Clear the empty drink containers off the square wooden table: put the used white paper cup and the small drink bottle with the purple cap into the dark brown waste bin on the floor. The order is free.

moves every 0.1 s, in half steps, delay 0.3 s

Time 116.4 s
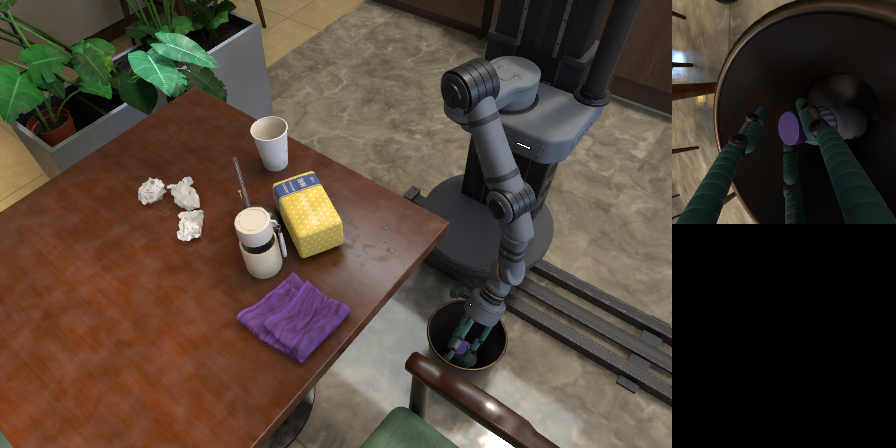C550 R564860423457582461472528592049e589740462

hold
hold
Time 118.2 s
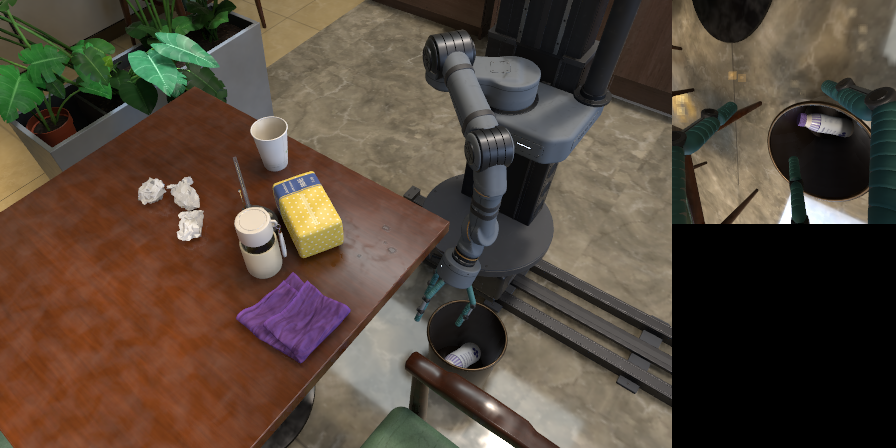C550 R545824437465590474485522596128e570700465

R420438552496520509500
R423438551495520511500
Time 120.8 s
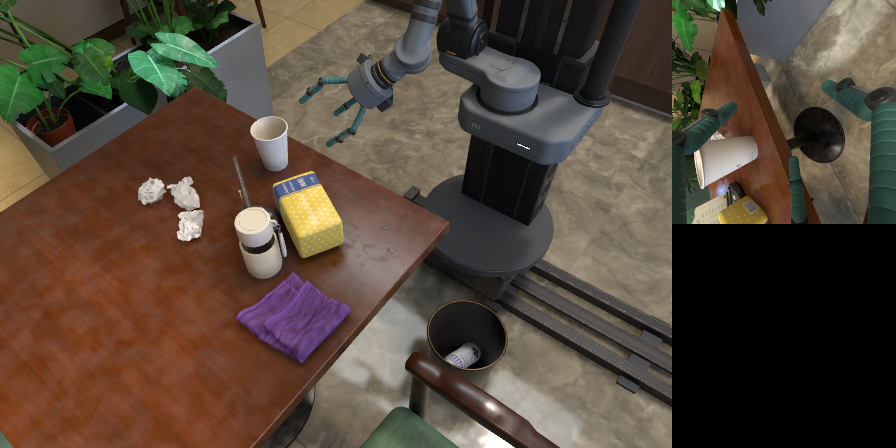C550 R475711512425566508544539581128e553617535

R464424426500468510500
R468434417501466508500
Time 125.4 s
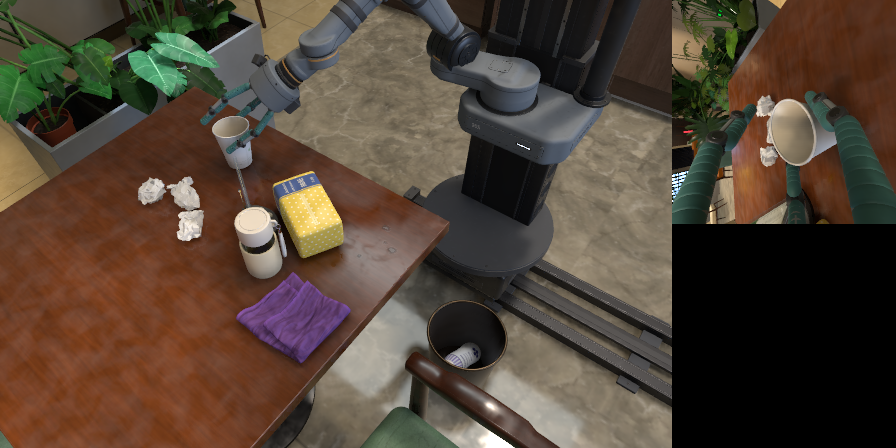C550 R422693482420558483511541591081e526626523

R565472589502518501500
R568492591502518501500
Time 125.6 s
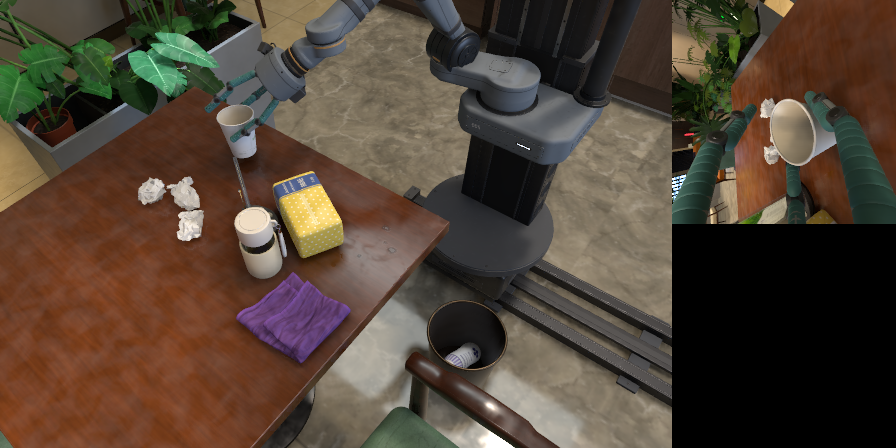C550 R426687487419557486513540591081e530622526

R568510591502518501500
R567528586503518500500
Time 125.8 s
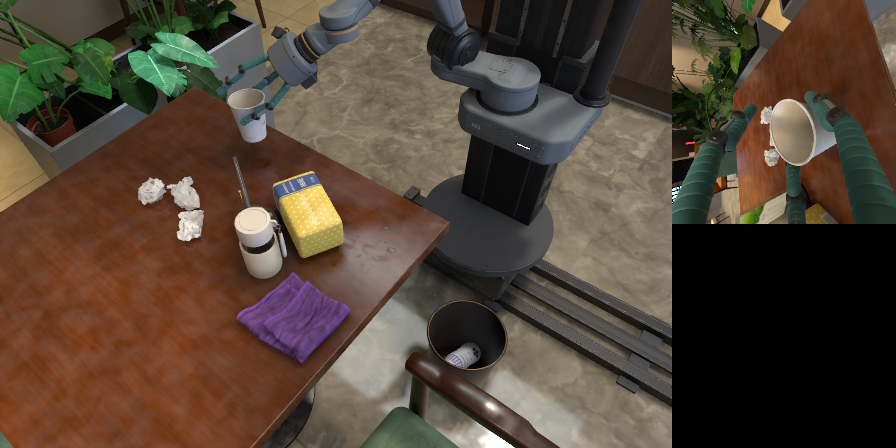C550 R433682495418556491518540590081e537618531

R565548577502518497500
R561570562502516497500
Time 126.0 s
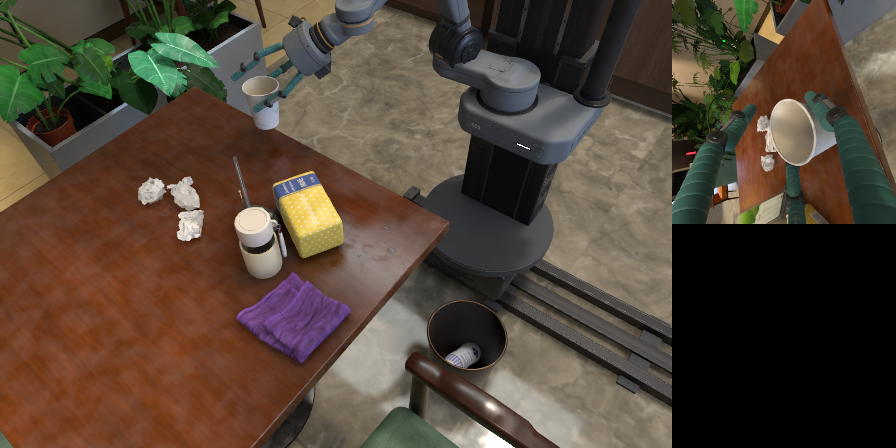C550 R438682503417556495522540589081e545616536

R556588546501514496500
R546598525499508494500
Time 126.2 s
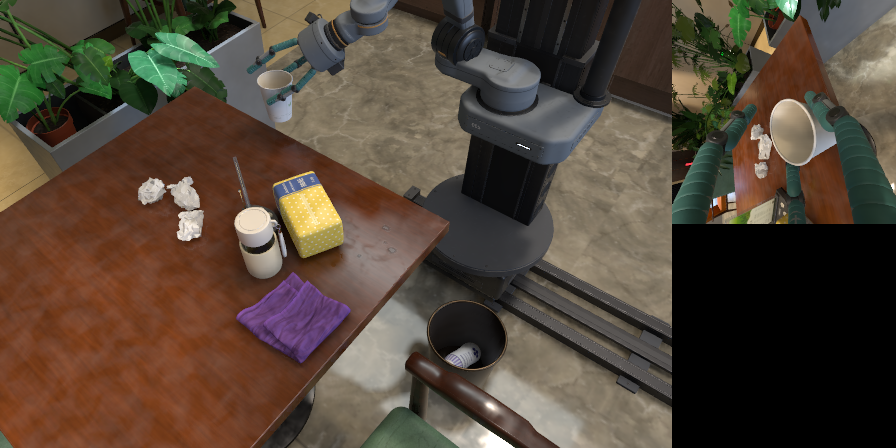C550 R446684512417555501528540588081e550615541

R537606506500504493500
R533608491500502493500
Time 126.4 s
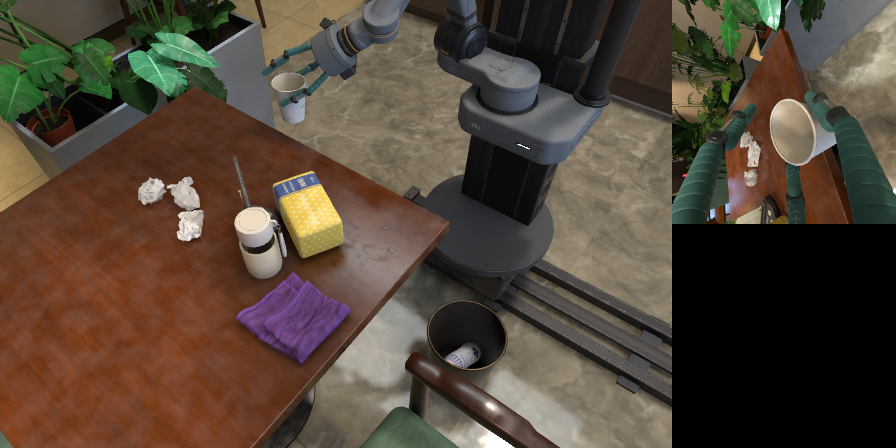C550 R454693521418556508534539586081e553615543

R529606479499500492500
R529606469500496490500
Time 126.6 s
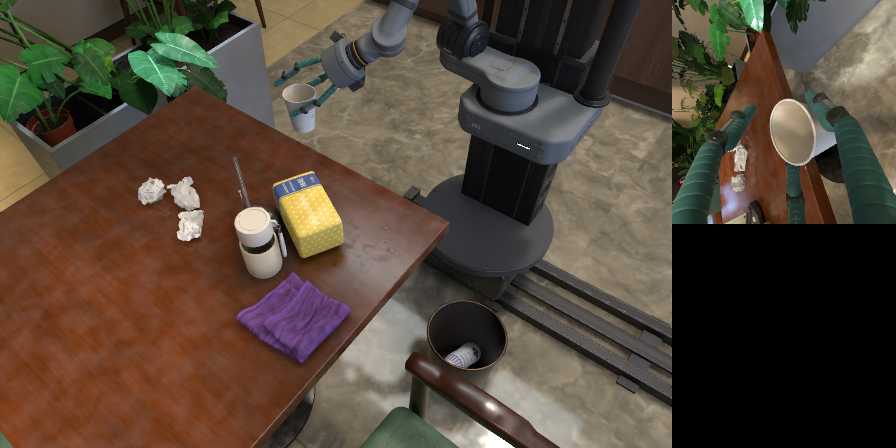C550 R459704523419558509537538585081e550616541

R531602463500492490500
R533600457500490490500
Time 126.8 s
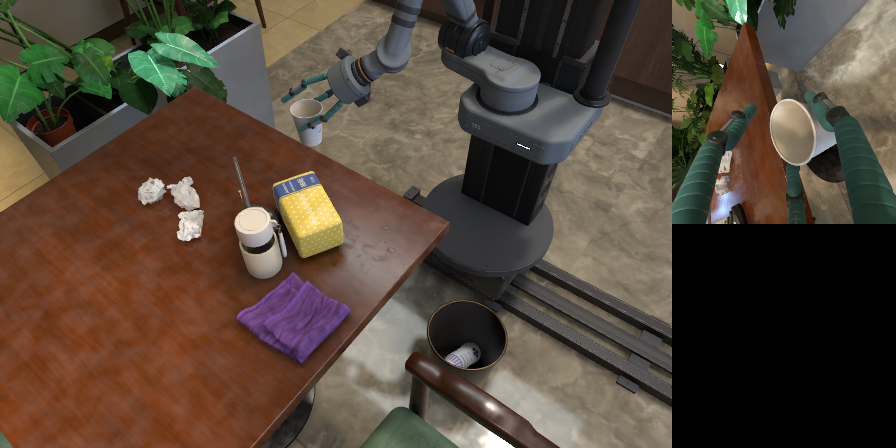C550 R462716521420559510538537584081e545620535

R535596454500490490500
R537594448501488488500
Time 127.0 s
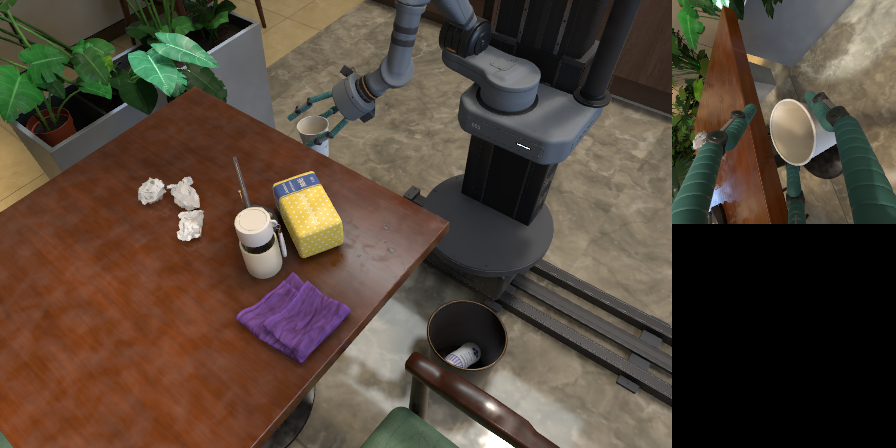C550 R464725519422561509538537585081e540625529

R541590445501486488500
R544588443501484488500
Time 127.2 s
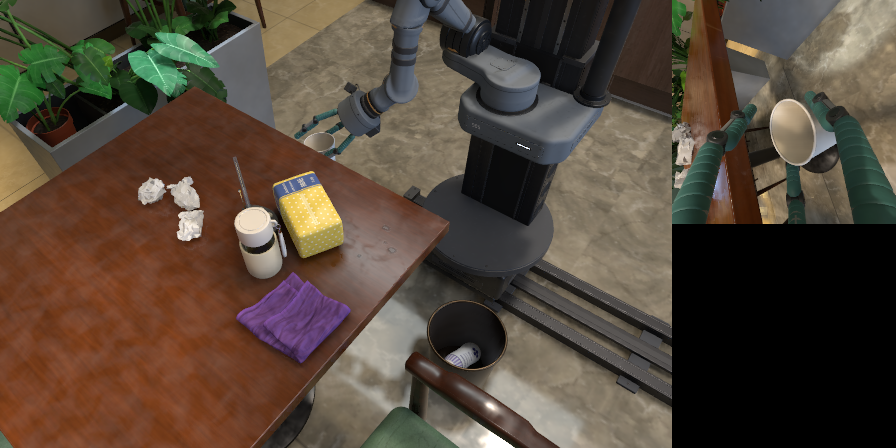C550 R469739513424564506536535586081e536632521

R548582441501482488500
R552580439501482488500
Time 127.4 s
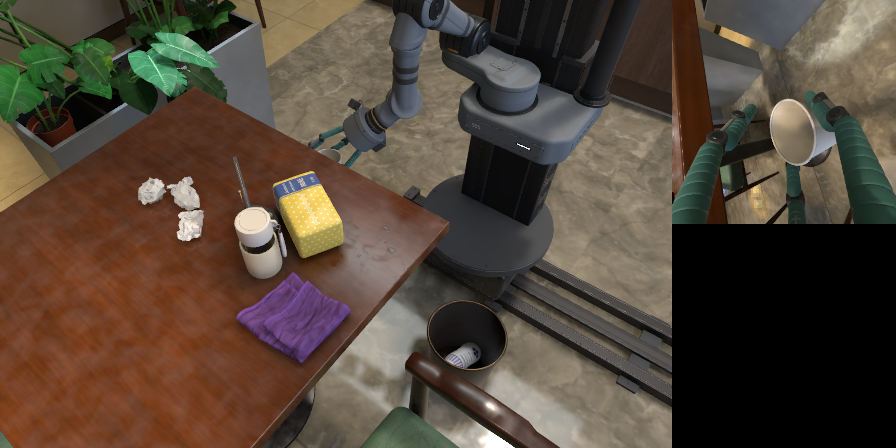C550 R473749507426567503533533588081e533639514

R555578436502480487500
R559574434504478488500
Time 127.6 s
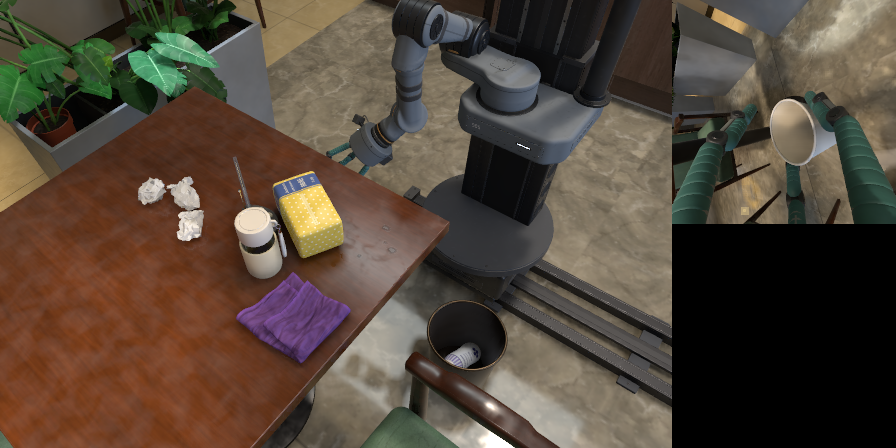C550 R478759501429570499529532590081e532646507

R561570433504478488500
R563566434504478488500e531544463
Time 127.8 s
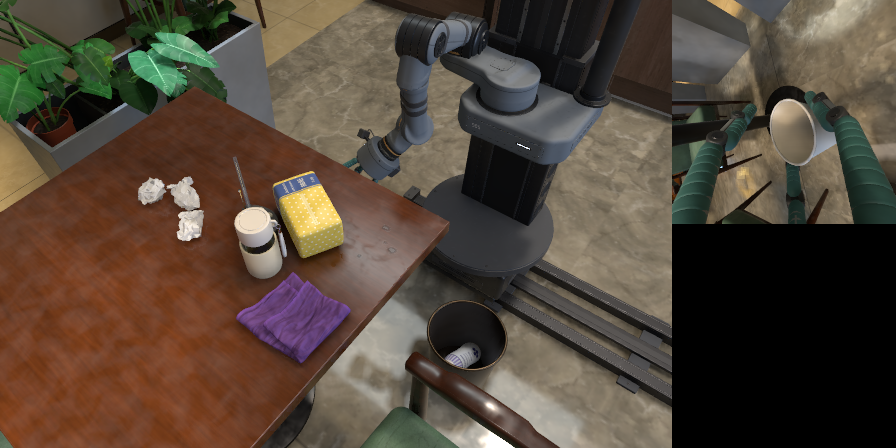C550 R484767495432573494524530592081e533652500

R569564433505476486500
R570560434504476488500
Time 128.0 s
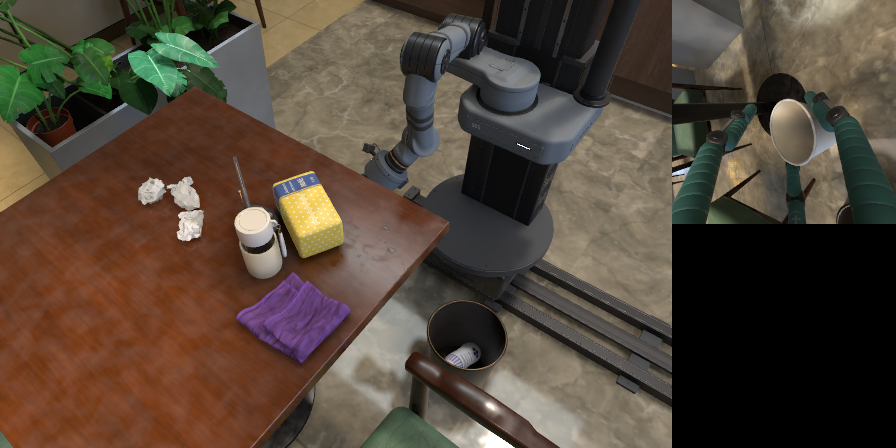C550 R491775487435576490518528594081e536659493

R572560431504474488500
R574556432505474486500
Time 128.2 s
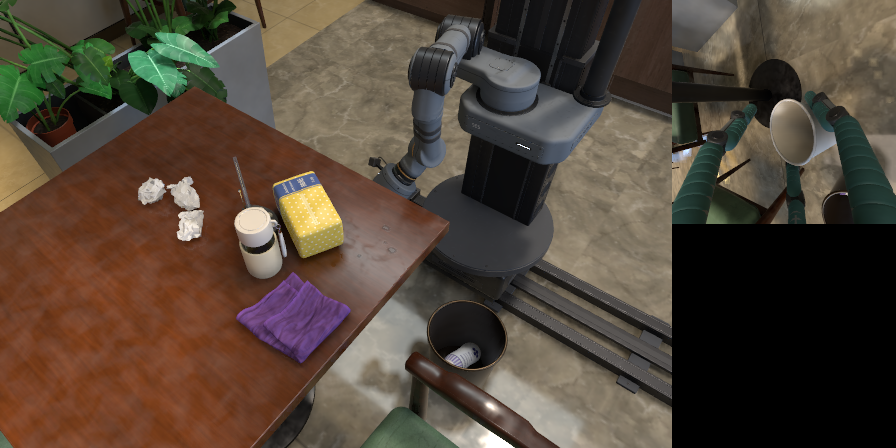C550 R498783480440579486511525596081e539664488

R577550432505474486500
R579548433505472486500
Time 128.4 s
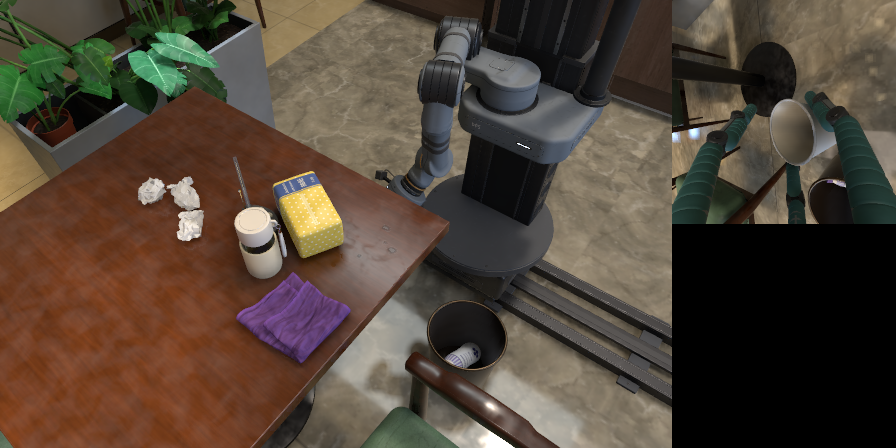C550 R503788475443581483505524597081e544669483

R581548432505472486500
R583544434505472486500
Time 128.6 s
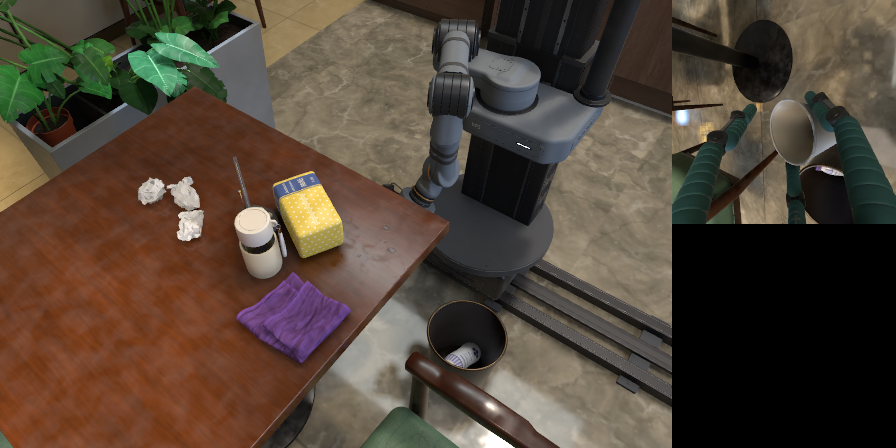C550 R514795466450584479495521598081e548673478

R585540435505472486500
R585538435505472489500
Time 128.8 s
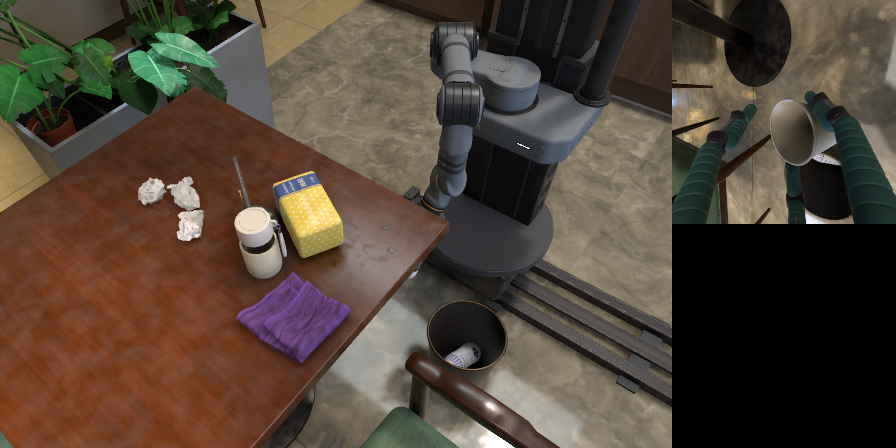C550 R520799460455586476488520597081e553676474

R585536435505472489500
R581532440504474488500
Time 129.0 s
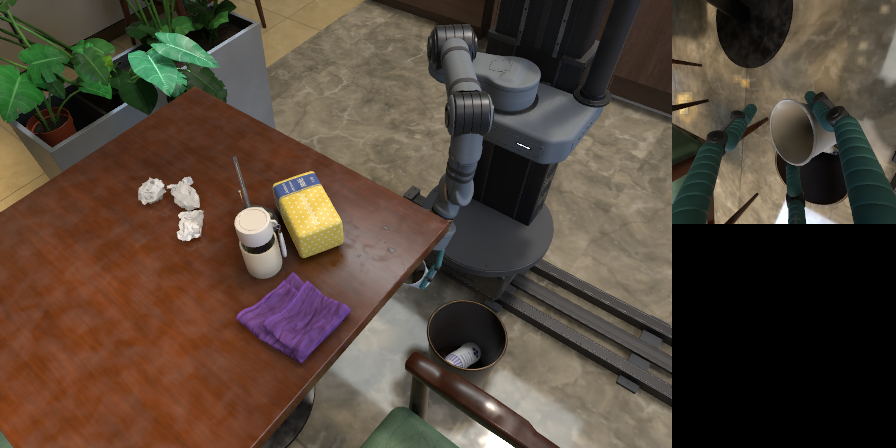C550 R529804453461589474479519596081e558680470

R577528446504476488500
R555518460503484492500
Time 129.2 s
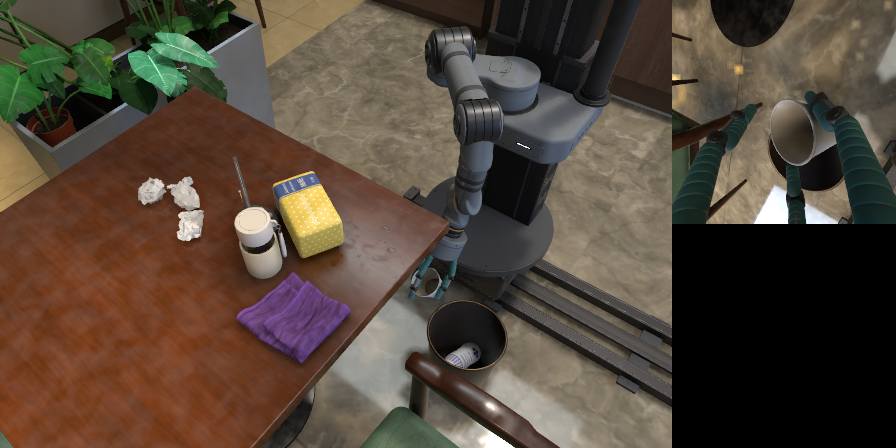C550 R541810444469591472467518593081e562682467

R525508481e504506505
hold
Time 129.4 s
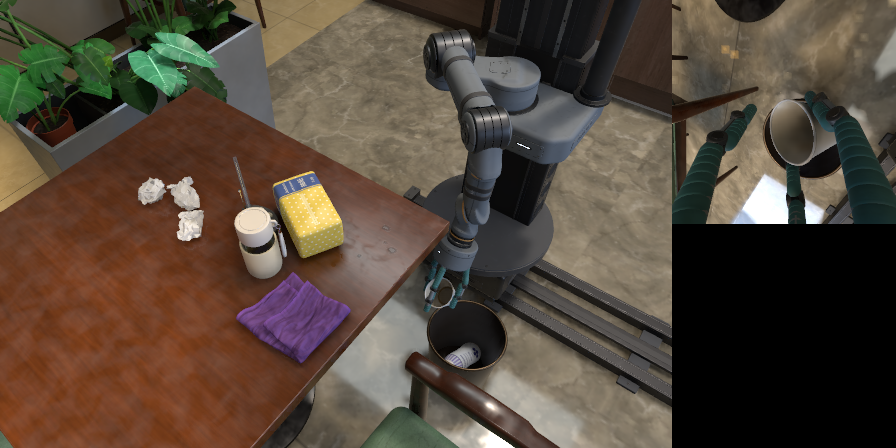C550 R550813438476593471459518590081e566685464

hold
hold
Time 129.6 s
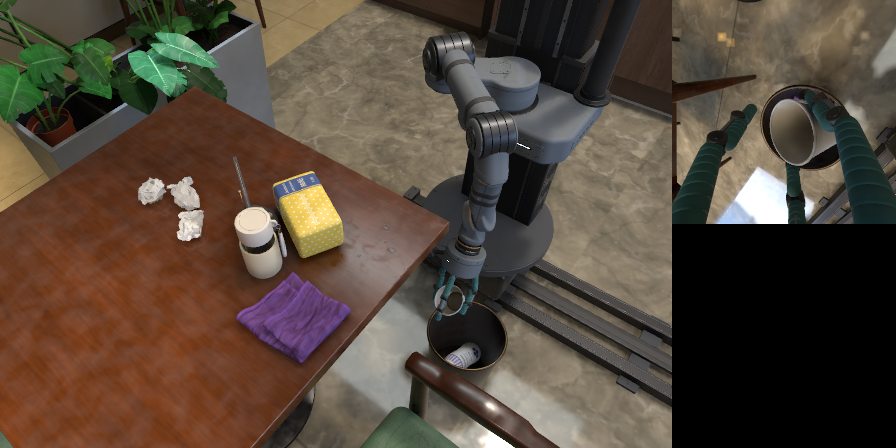C550 R555815434479593471455517588081e569687461

hold
R524512483501500498500
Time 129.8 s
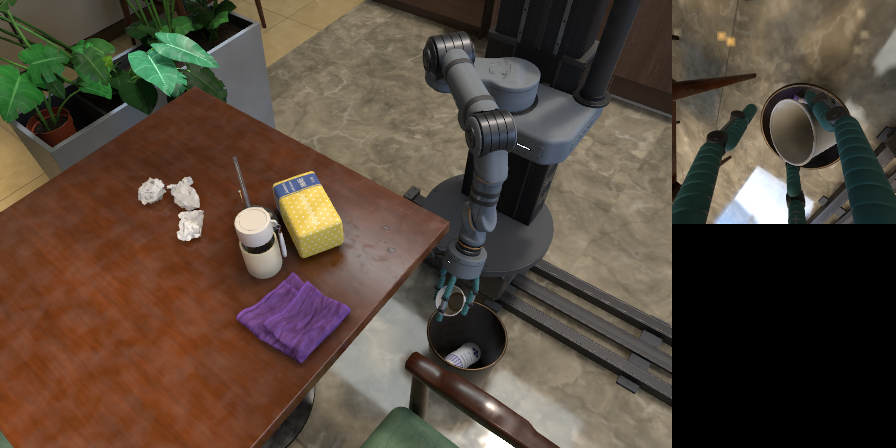C550 R555815434480593471455518588081e569687463

R548528466
R552556463
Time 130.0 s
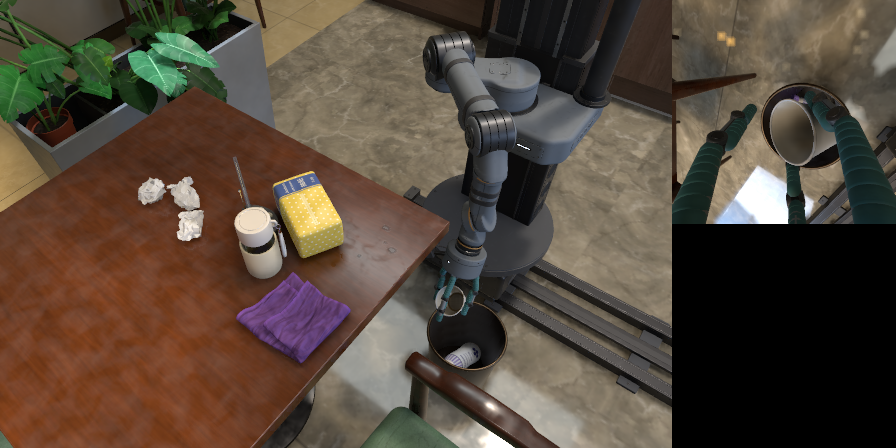C550 R555815434480593471455518588081e568687463

R544578472499502502500
R531586483496502502500
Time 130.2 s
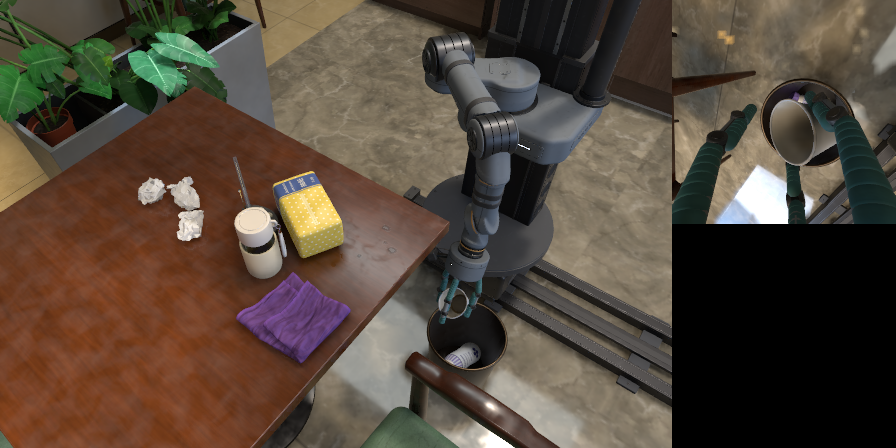C550 R559817431480594471456518588081e570688462

R520586489
R512582494497500500500
